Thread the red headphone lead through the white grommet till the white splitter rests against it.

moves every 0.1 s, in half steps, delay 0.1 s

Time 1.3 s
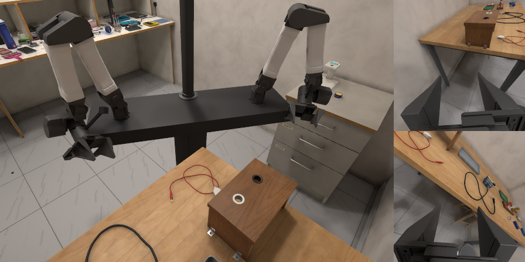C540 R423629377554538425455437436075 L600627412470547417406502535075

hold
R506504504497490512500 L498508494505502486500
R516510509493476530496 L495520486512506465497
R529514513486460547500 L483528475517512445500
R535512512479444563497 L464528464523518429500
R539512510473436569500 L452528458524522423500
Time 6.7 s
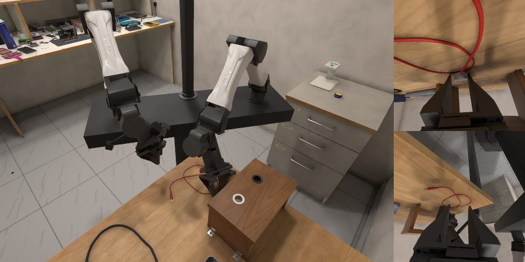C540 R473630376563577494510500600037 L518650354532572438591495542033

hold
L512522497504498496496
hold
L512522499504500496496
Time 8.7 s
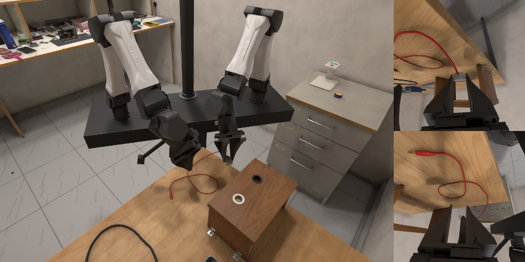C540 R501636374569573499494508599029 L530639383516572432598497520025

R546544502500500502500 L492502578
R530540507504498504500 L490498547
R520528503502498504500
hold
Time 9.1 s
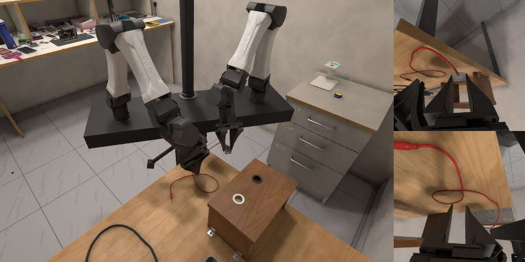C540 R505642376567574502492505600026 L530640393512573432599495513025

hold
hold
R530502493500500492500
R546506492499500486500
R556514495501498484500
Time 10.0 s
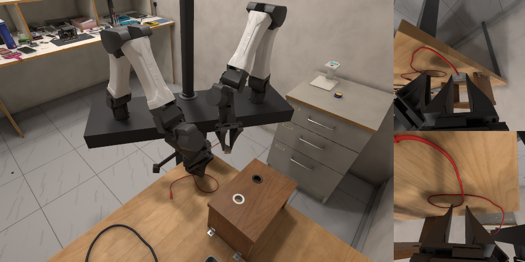C540 R510647377569572503491504600026 L530640393512572432599496513025

R487544527510498506500
R487542527510498506474
hold
hold
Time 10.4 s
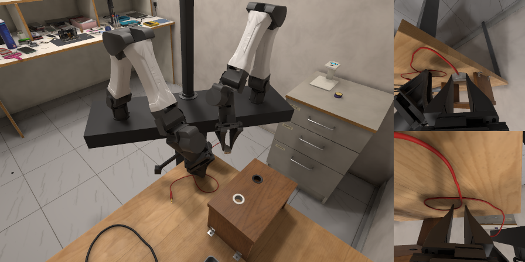C540 R510648378570572505491502600001 L529640393512572432599496513025

hold
hold
hold
R477500521510498510500 L498482496492500504500
R469462523515496511500 L504472492488500503500
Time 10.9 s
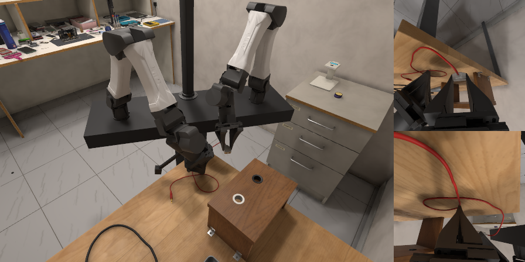C540 R510648378570571505491502600000 L529640393512572432599496513025

R457432526517494515500 L510468490486502501500
R449404526519496515500 L515466487484502499500
R468370508512500505500 L519466485484502497500
R495346480504510492500 L521466485484502495500
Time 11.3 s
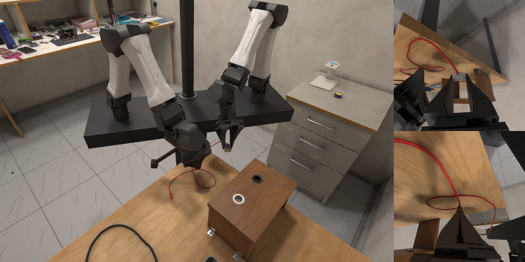C540 R505641381565576510490495599000 L530636392511570429599498513025

R518332451497528478500 L523462481484502493500
R533324430492548466500 L525458477484500493500
R540314418492562456500 L527454475482500495500
R544302406490570448500 L527454477482500495500
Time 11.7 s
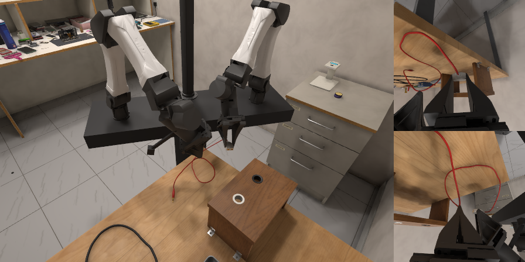C540 R507622375571570501500499600000 L532633391511566426599497512025

R545300398485572445500 L527454479482500495500
R541298398483570445500 L525456479484502495500
R538300408483568447500 L527458481484502495500
R532302418484566449500 L527460481484500495500
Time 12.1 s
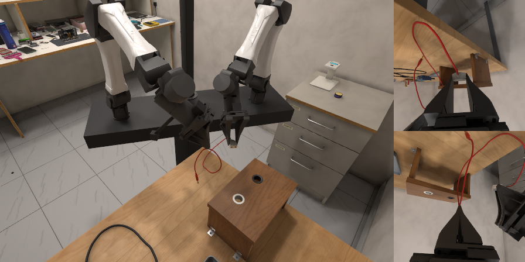C540 R513598363581553474531500595000 L534627388511561421599497512025

R526298425483566447500 L527458481484500495500
R525300427483564447500 L525458481484500495500
R535334428486554453500 L525456481484500495500
R549378430490542464500 L527458483484500495500
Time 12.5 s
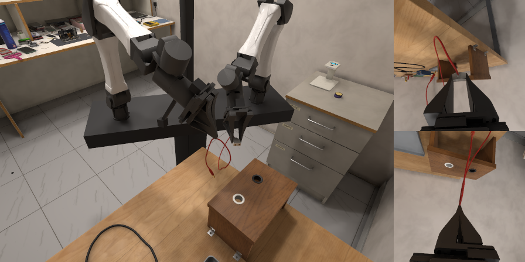C540 R516577354579536450554497584000 L536622385511556418599497511025

R551428440495520480500 L525458483484500495500
R551478445502502496500 L525462485484500495500
R551516445506494506500 L523464487486500495500
R547530446506492510500 L523468487486498497500
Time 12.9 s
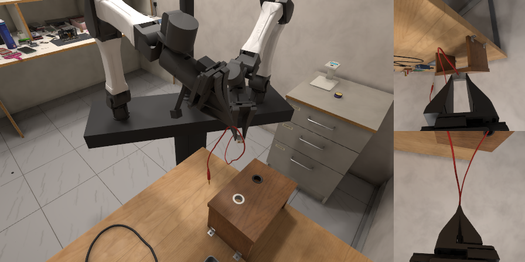C540 R523566345578526443560496580000 L538617383511552415599497511025

R545528446 L523470489488498497500
R541520442 L522472489488498497500
R537514440 L520476491
R533514442500498504500 L518480493492498498500
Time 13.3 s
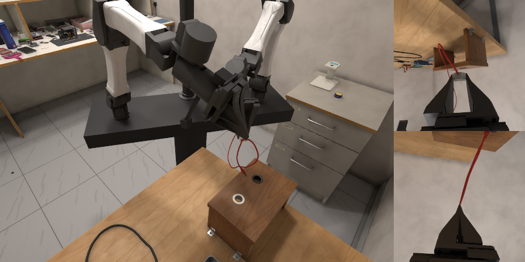C540 R529568338579529445558496581000 L540614382511548413599497511025

R530512451 L518484495492498498500
R526510459500500502500 L516486497
L514488497
R509510482
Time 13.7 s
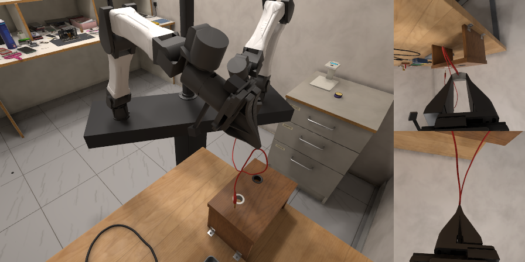C540 R533568332578527444559496581000 L541613381512547412599497512025

L510494500496498500500
L510494500
hold
hold
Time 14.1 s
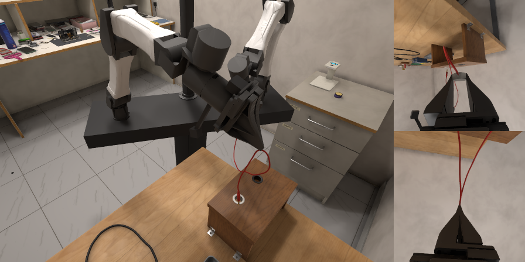C540 R533568331578527444559496581000 L541613381512547412599497512025

hold
hold
hold
hold
